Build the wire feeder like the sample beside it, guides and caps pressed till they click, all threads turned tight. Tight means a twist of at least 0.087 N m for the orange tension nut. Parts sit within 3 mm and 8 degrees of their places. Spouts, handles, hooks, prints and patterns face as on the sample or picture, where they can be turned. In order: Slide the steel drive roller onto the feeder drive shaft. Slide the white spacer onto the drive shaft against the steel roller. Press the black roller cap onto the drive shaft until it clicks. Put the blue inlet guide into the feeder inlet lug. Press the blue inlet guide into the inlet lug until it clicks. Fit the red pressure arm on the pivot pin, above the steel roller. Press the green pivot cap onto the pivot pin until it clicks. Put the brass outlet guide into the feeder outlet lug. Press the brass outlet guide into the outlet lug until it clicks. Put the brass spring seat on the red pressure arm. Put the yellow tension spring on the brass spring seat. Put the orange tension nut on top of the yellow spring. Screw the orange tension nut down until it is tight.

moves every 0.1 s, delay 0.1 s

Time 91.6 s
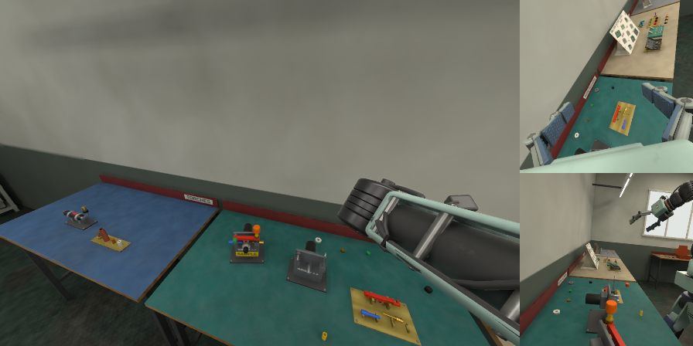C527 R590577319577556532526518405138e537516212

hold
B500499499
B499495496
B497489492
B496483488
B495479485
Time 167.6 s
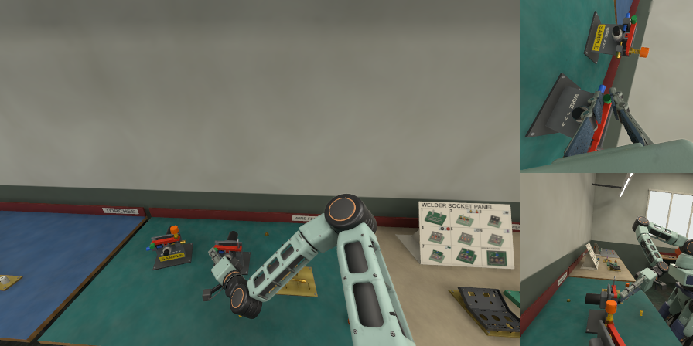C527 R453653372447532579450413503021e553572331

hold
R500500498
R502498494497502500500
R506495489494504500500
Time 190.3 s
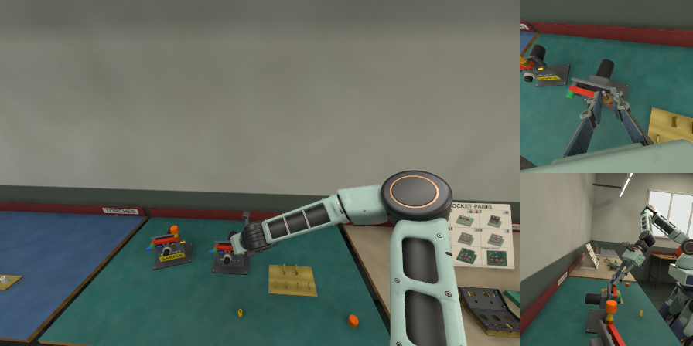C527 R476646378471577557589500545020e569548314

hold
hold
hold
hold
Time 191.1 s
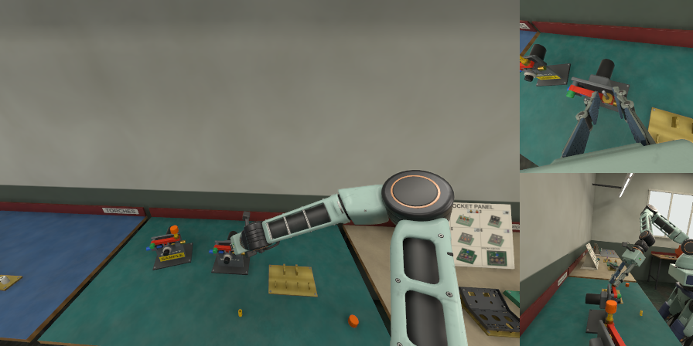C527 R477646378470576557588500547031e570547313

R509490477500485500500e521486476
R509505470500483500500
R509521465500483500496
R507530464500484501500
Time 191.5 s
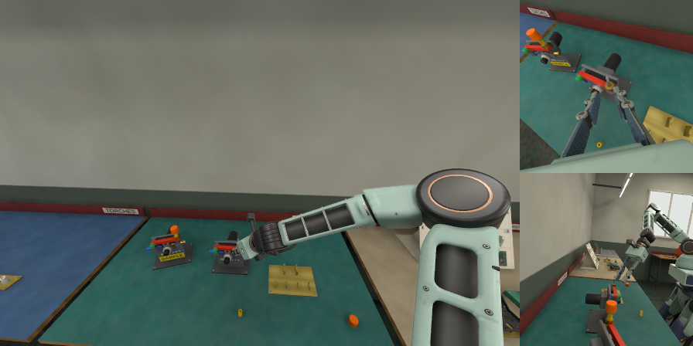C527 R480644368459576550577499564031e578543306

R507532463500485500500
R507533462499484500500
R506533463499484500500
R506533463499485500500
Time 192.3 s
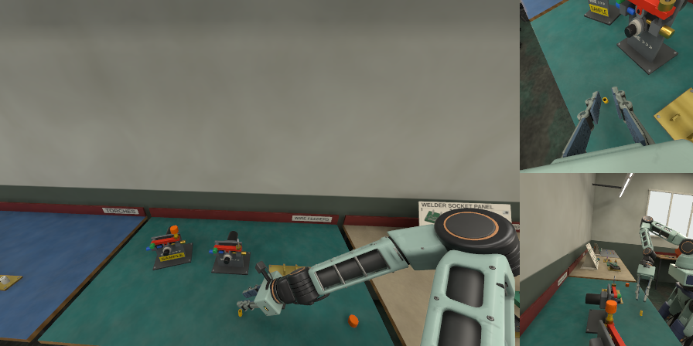C527 R486671338441576527540499592027e596565306

R497512499499494500500
R498506501
hold
hold
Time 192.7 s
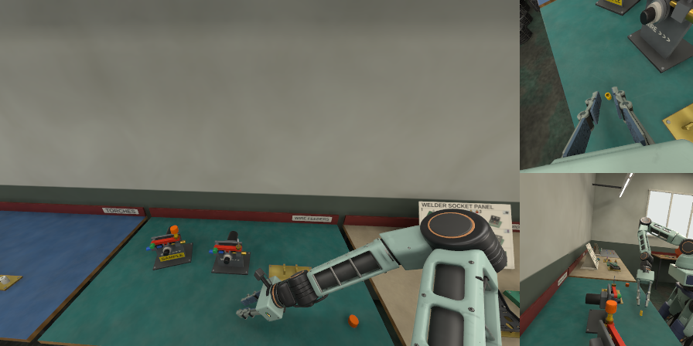C527 R485677336438576520531500595027e594567310

R498505501
R496510502
R494514502
R493516502
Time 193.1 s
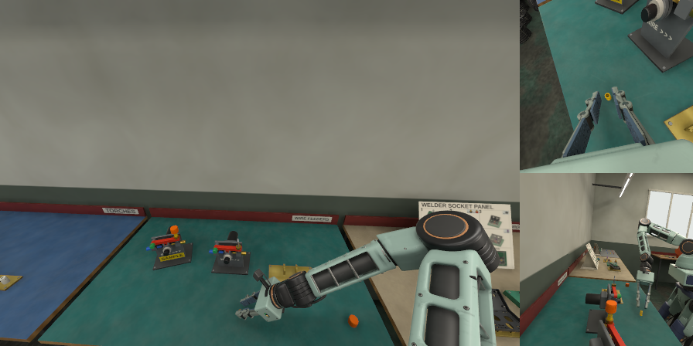C527 R484679337439576521531500595027e593569311

R495513502
R496509501
R498505500
hold
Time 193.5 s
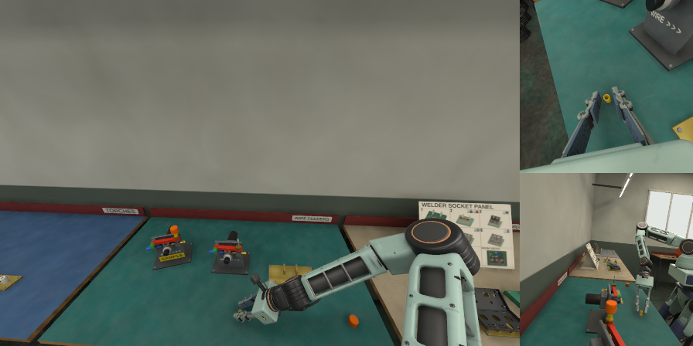C527 R482685338438576520531500595027e593577315

hold
R500500500500500499481
hold
R500500500500500500500
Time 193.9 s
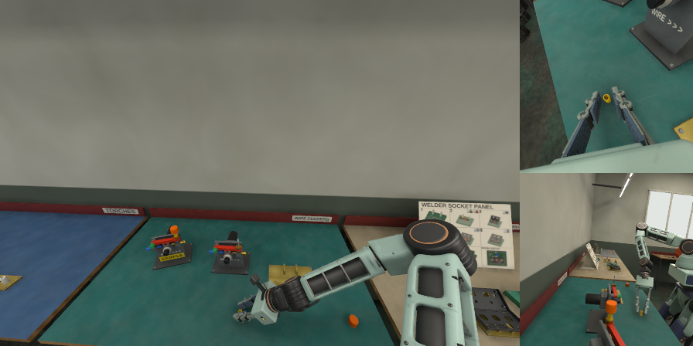C527 R481685338439576521531500595025e593577315

hold
hold
hold
R500498500500500500495
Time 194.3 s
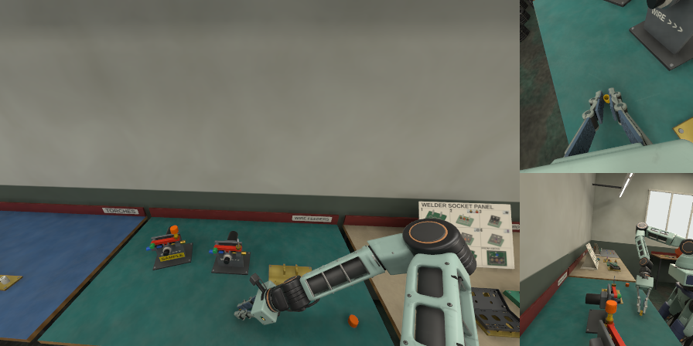C527 R481685338439576521531500595013e593577315

R500492500500501500500
R500485501500502500500
R499474505500503500500
R498464511500504500500
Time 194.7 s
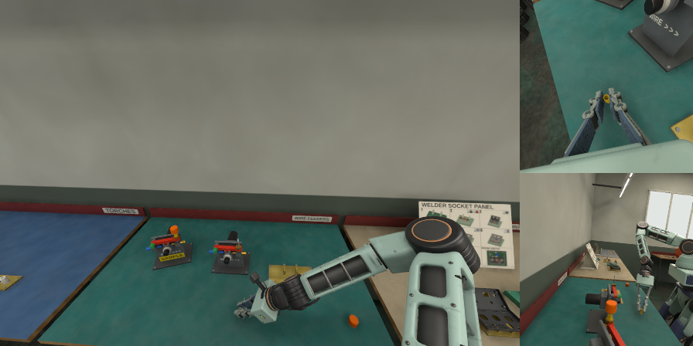C527 R482682338439576522533499594013e593574314

R498461520500504500500
R497461527500504500500
R497461531500504500500
R497461531500504501500
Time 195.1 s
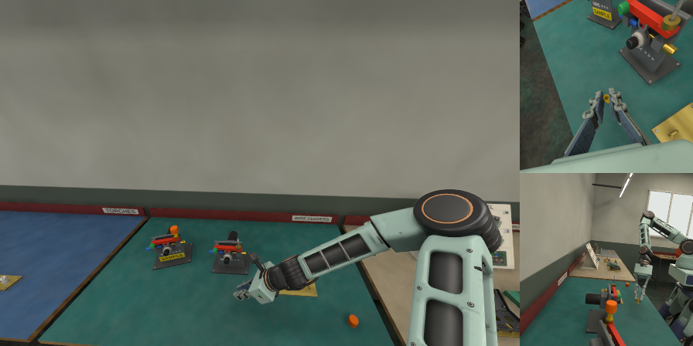C527 R481665346441577525539500592013e583552309

R497461531500504501500
R497461531501504500500
R496459532501505500500
R496459531500505500500
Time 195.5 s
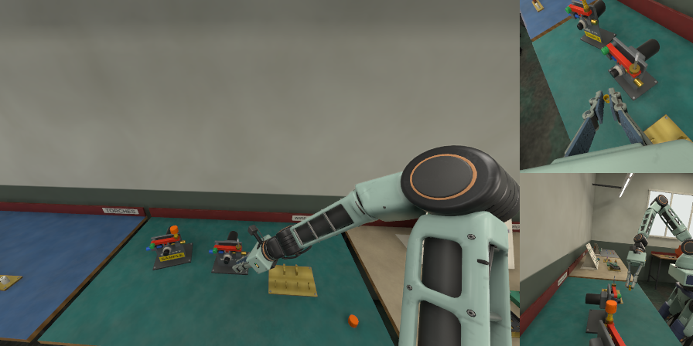C527 R479648359442576528544500590013e562529299

R497460531500504500500
R497463531501504499500
R498475527501505500500
R498488522500505500500
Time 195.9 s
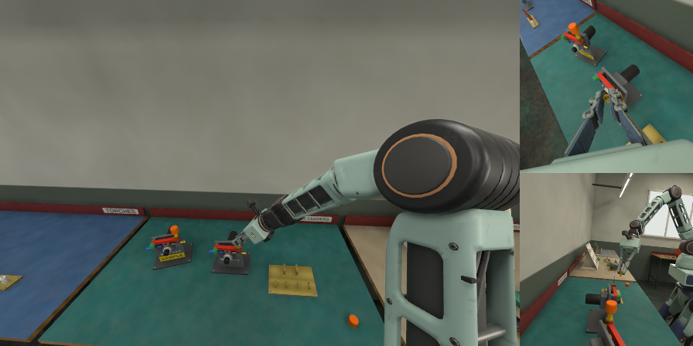C527 R477631373444576532549500587013e545520290

R499501512500504500500
R499508504
R499507500
hold
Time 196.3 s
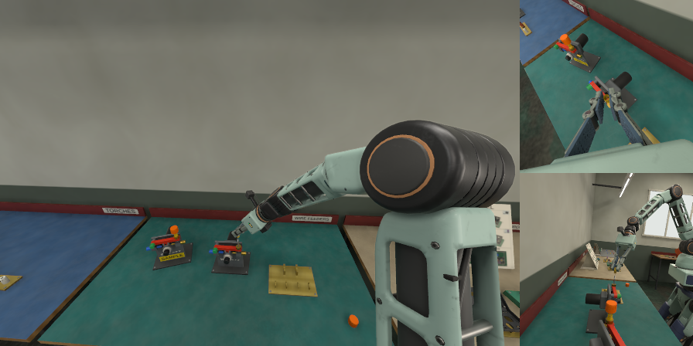C527 R477629379446576535554500584013e543521291

hold
hold
R500502500
R500504500
R499505501500500499500
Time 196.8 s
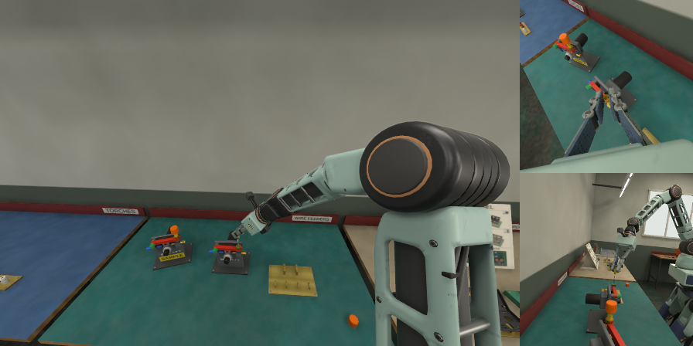C527 R477630379446576535554500584013e543521292

R499505500
R500506500
R500506500
R500505500
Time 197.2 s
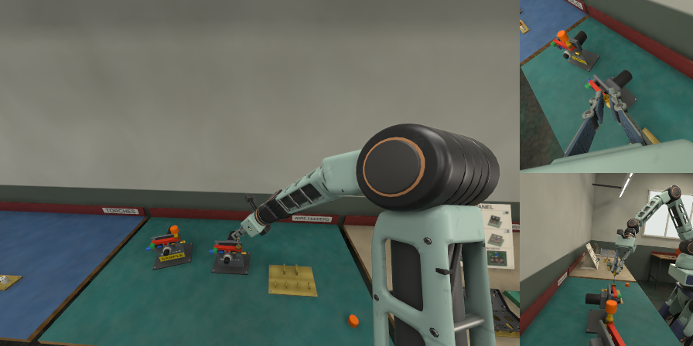C527 R476632379447577535554499584013e543522294

R500505500
R500505500
R500505500
R500505500
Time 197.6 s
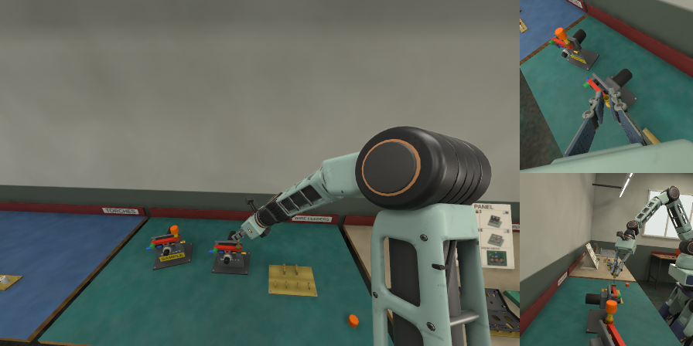C527 R476635379447577535554499584013e544523295

R500506500
R500506500
R500505500
R500505500
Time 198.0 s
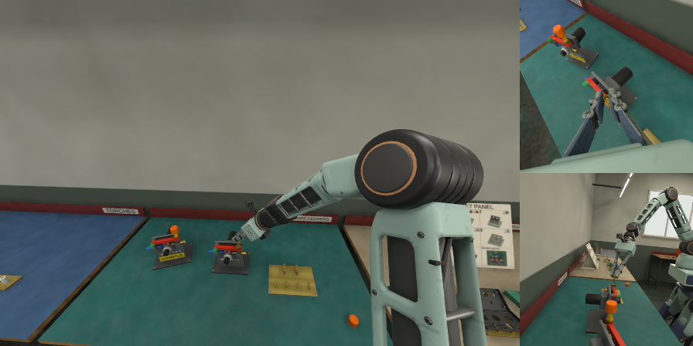C527 R476637379447577535554499584013e545525297

R500505499
R500505499
R500505500
R500505501
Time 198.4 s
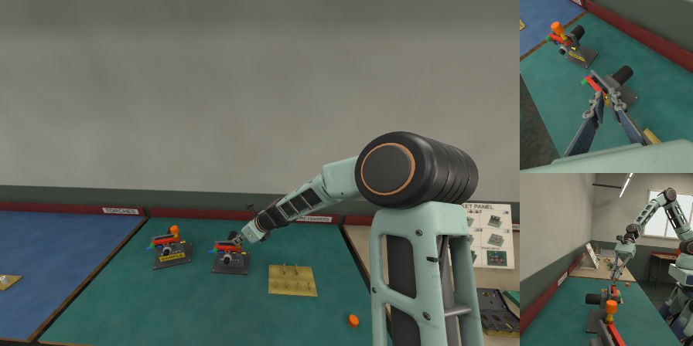C527 R476639379447577535554499584013e546526299

R500505501
R500505500
R500506500
R500505500
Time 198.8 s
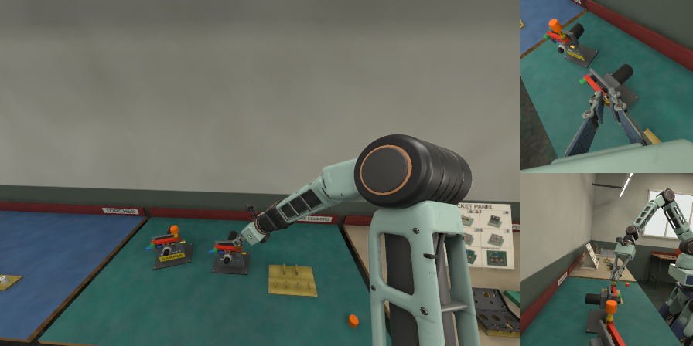C527 R476642379447577535554499584013e547527300

hold
hold
hold
hold
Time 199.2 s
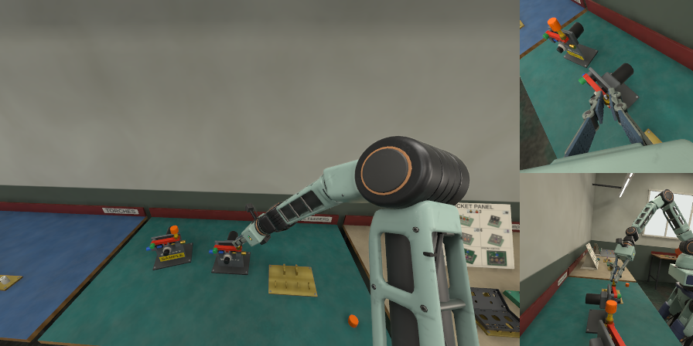C527 R476643379446577536554499584013e548528301

hold
hold
R500501500500500500510
hold
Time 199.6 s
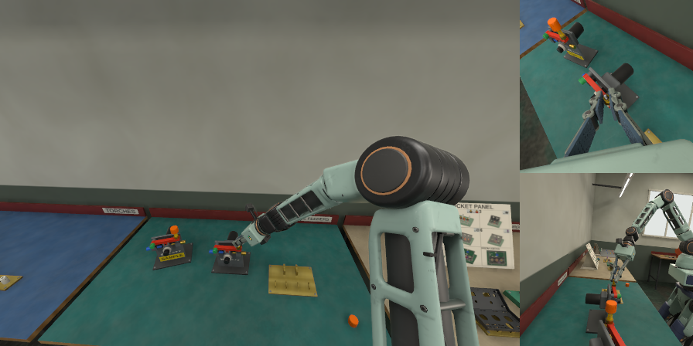C527 R476643379446577536554499584013e547528301

hold
hold
R501498499
R505493497500498498500
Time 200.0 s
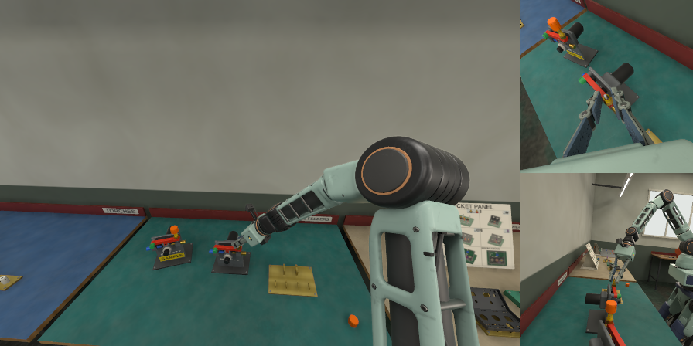C527 R476643379446577536554499584023e548528301

R510488494499496497500
R518485490499494495500
R528489486499492493500
R536499483498491492500
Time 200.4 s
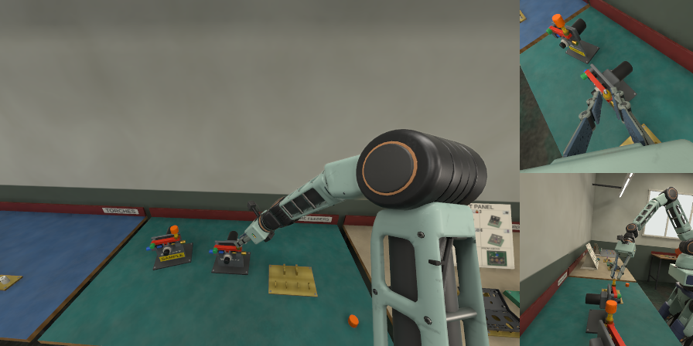C527 R481638377448579532550497587023e545523295

R542510482498492492521
R543515481498492492500
R543516481498492492500
R543516481498492492500
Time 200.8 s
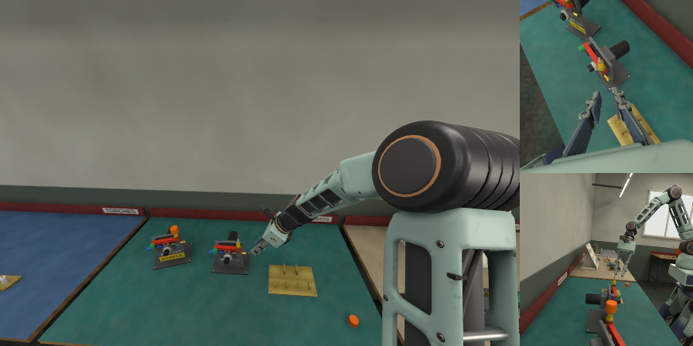C527 R498641369454586524538494592028e546521290

R543516482499492493500
R542516481499491493500
R542516482498492492500
R542516482498492492500
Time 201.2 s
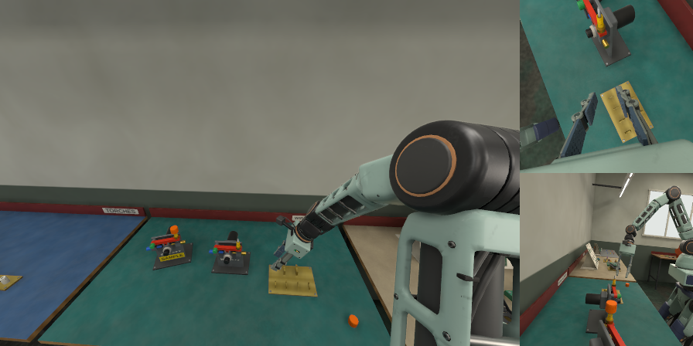C527 R517648361461590518525492597044e550520289

R542516482498492492500
R543516481498492492500
R542516481498492492500e512503500
R542516482499492493500e512503501
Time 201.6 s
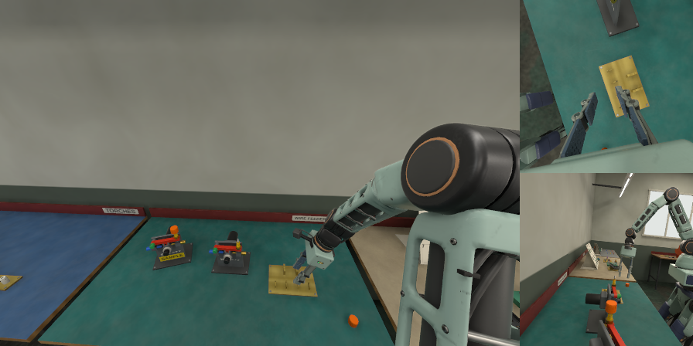C527 R536655353470595511512492599044e554521289

R543516482499492493500e509503502
R542515482498492492500e509504502
R541515482498492492500
R542516481499493492500
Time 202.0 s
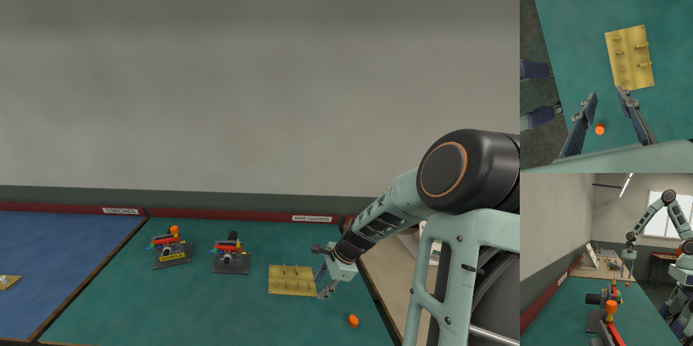C527 R555662345480598506498493600044e559523289

R543516481499492492500
R542516481498492492500
R538516483498493492500
R529518487499493493500
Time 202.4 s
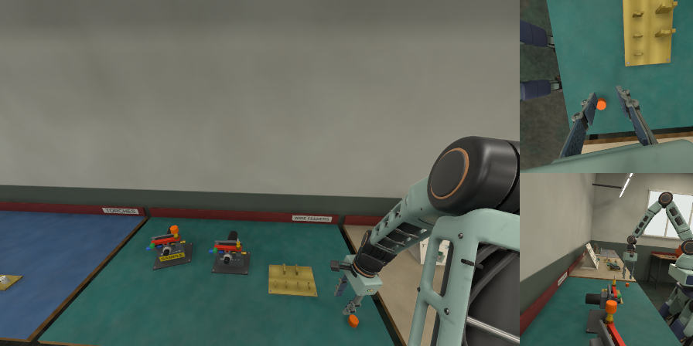C527 R574669337490599503486496599044e564525291

R519519491499494494500
R509516496499495495500
R502511499
R499505500500499498500
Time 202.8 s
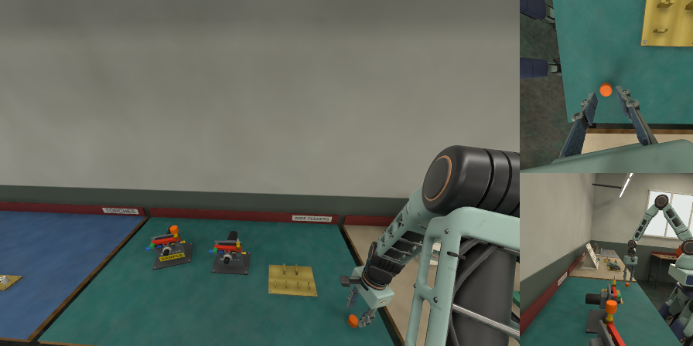C527 R583677332498600501477499597044e566529295

R500501500
hold
hold
R500505500
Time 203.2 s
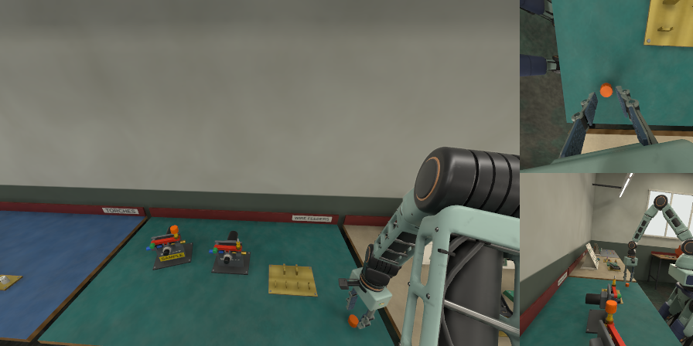C527 R583678332500600501476499597044e565529297

R500510500
R500514500
R500515500
R500513500
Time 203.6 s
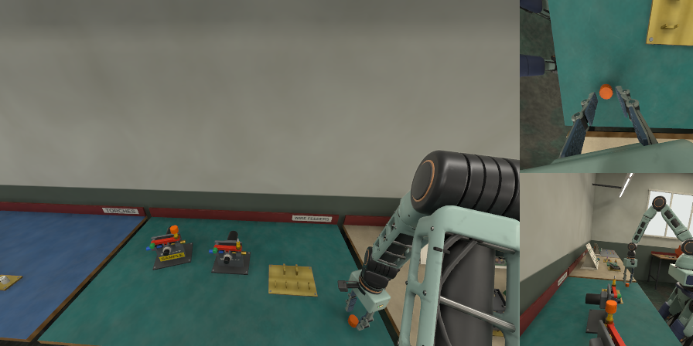C527 R583682332500600501476499597044e567532299

R500509500
R500505500
hold
hold
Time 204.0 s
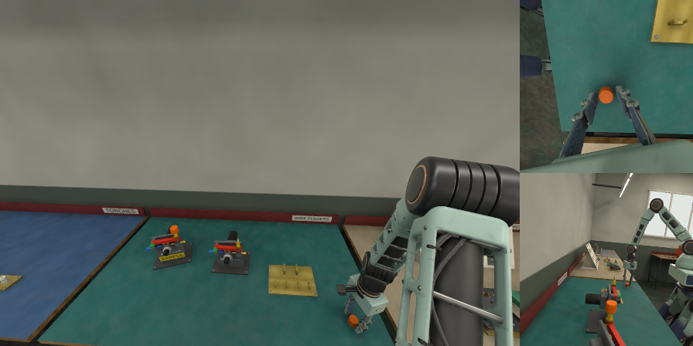C527 R583686333500600501476499597044e568535302

R500499500500500500473
hold
R500500500
hold
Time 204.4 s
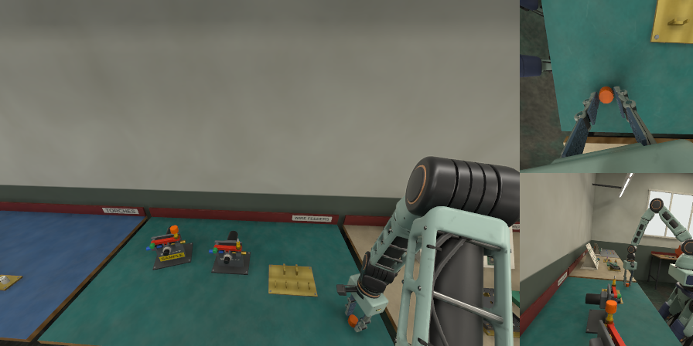C527 R583686333500600501476499597030e568535302

hold
hold
R500499500
R499494500500498500500
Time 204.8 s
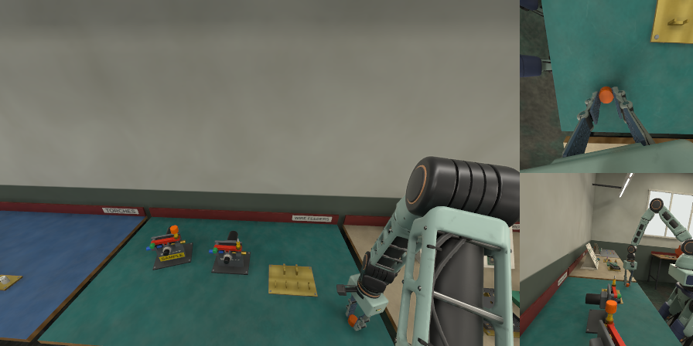C527 R583686333500600501476499597028e568535302

R498487500500496500500
R493477503500493500500
R485470507500491500500
R473472512500490500500
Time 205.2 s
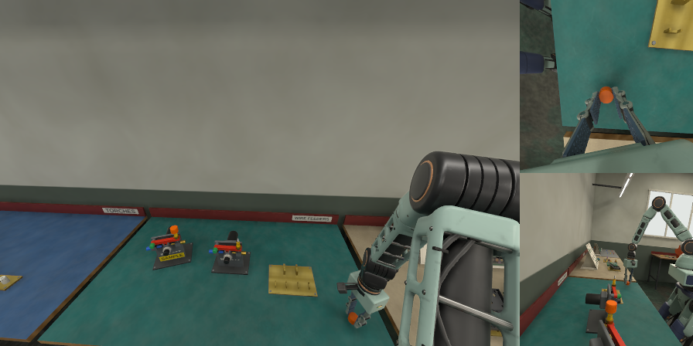C527 R581680333500600501470499595028e566531298

R464477516499490500500
R460480518499491500500
R459480519500491501500
R459480519500491501500
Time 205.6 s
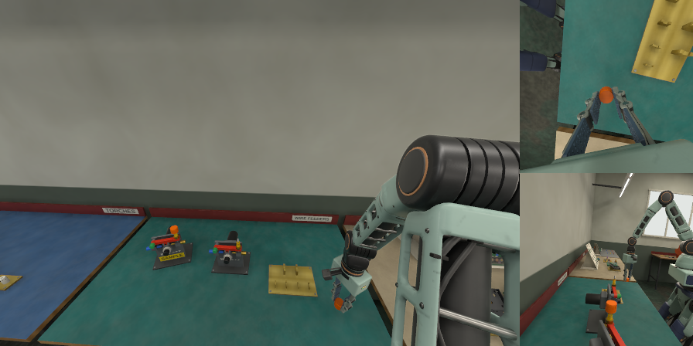C527 R567669339500600500456500590028e555524294

R459480518500491501500
R458480519500490500500
R460480518500490500500e488496497
R459480519500490501500
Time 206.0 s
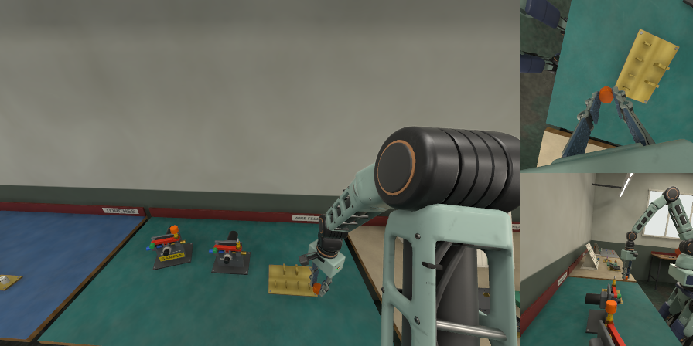C527 R549660347500600500444500583028e546522292

R460480519500491501500
R460481518500491500500
R459480518500491500500
R459480518500491501500
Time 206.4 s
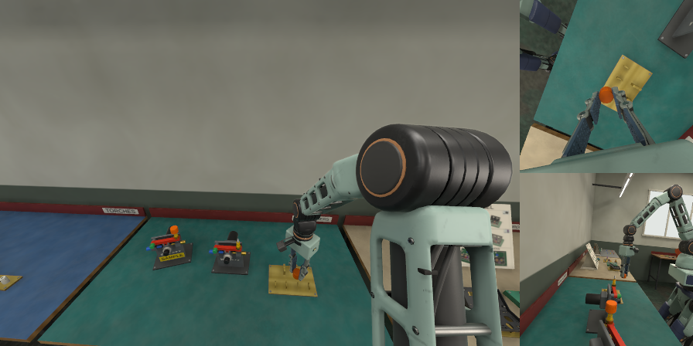C527 R531651355500600500432500573028e541521292

R460480518500490501500
R459480519501490500500
R459480519501491500500
R459480519500491500500
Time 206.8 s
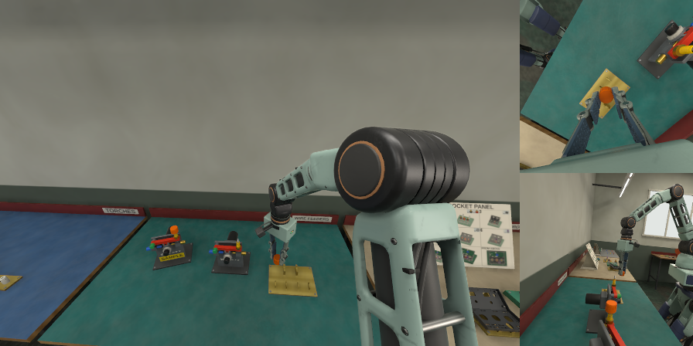C527 R512642363500600500422500563028e535522294

R461480518500490501500
R459480519500490501500
R459480519500491500500
R460482518500491500500
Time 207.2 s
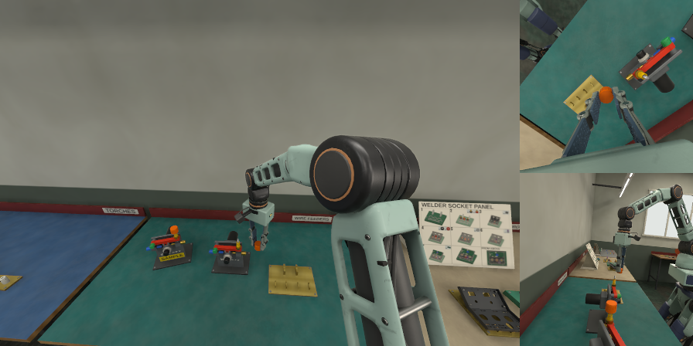C527 R494633371499600500414499551028e529526299

R462483517501490501500
R469493514501490501500
R478505510500491500500
R489511505500494500500
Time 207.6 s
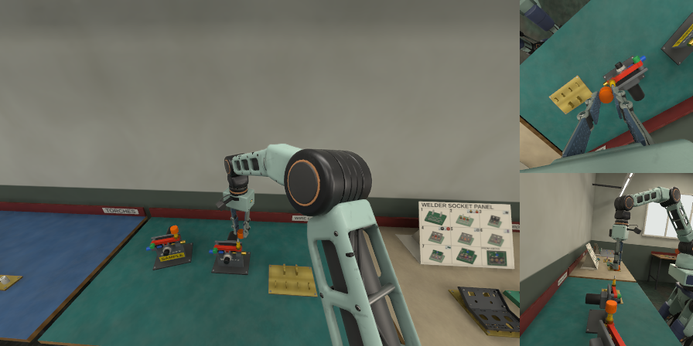C527 R478627378499600500407499537028e522533306

R497511502501496501500
R500506500
hold
hold
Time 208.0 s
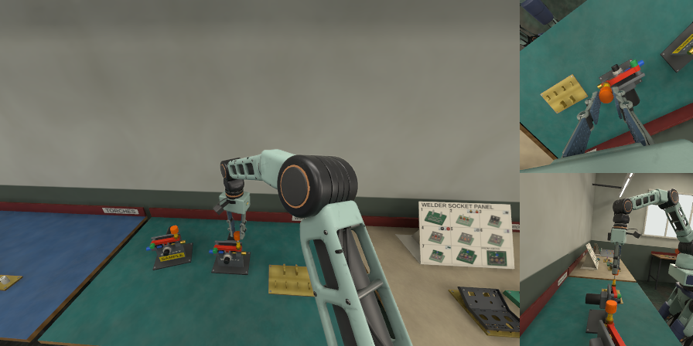C527 R475631379499600500405499531028e520535308

hold
R501500500
R501502500
R500504500
R500505500
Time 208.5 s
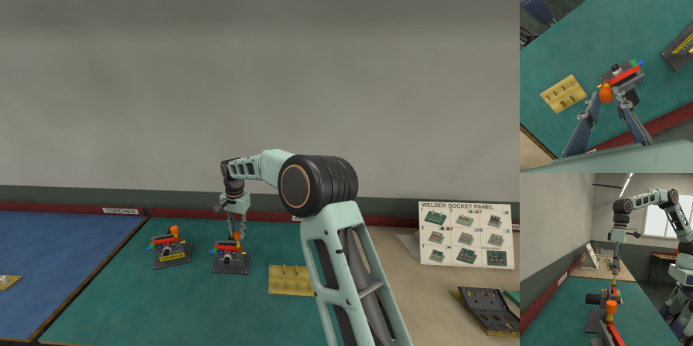C527 R475631379499600500405499531028e521535308

R500505500
R500504500
R500504500
R500504500
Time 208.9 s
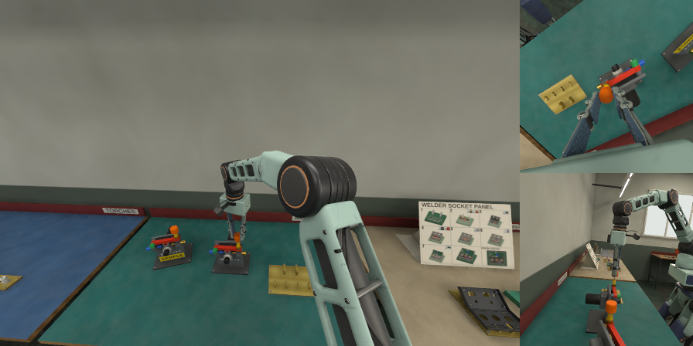C527 R475633380499600500405499531028e520536309

R500505500
R500505500
R500504500
hold
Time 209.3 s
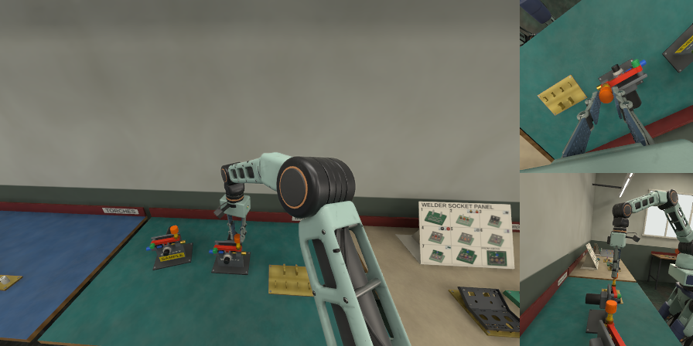C527 R475635379499600500405499531028e520536309

hold
R500502500501513500500
R500501500501528500500
R500501500500539500500
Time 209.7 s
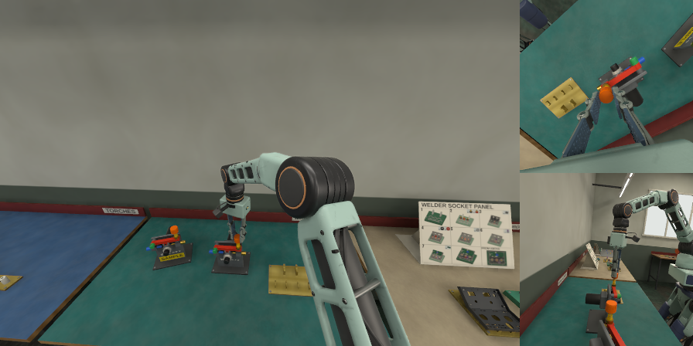C527 R475635380499600501410499544028e520536309

R500501500500547500500e492500497
R500501500500549499500
R500501500500550500500
R500501500500550500500
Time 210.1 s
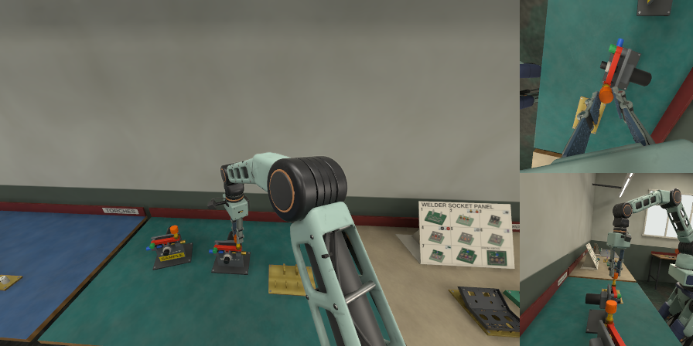C527 R475635379499600501459499591028e516535307

R500501500500549499500
R500501500500549500500
R500501500500549500500
R500501500500549499500
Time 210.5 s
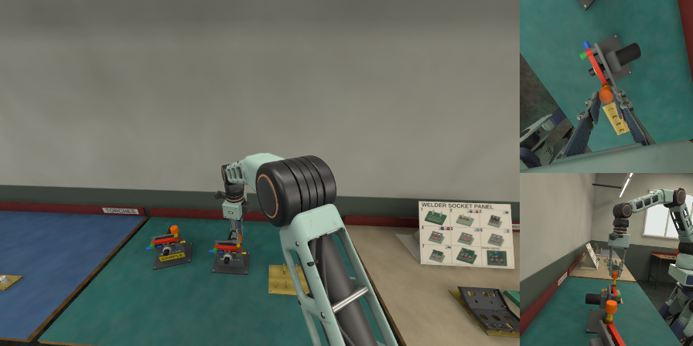C527 R476635379499600501532500595028e511535305

R500501500500548500500
R500501500500542500500
R500501500500533500500
R500501500500519500500e490502497
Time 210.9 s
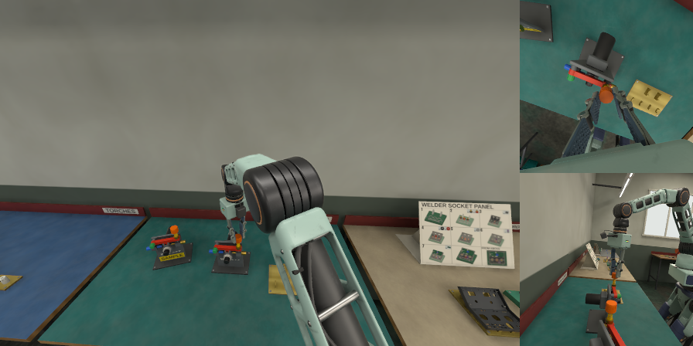C527 R476635379500600500584500555028e506535303

hold
hold
hold
R500501500500485500510
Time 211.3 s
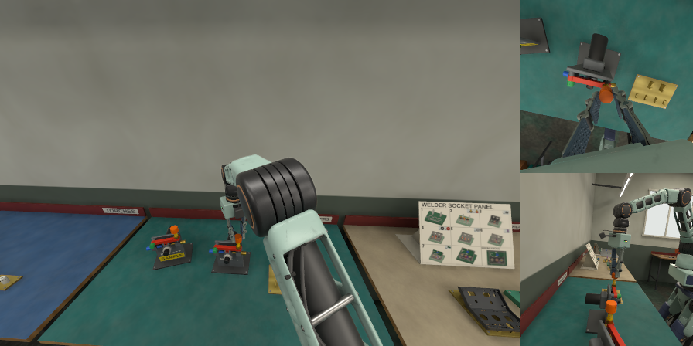C527 R475635379500600500589500545028e504536302

R500501500500469500509
R500501501500457500500
R501500501500449500500
R500499500500447500500
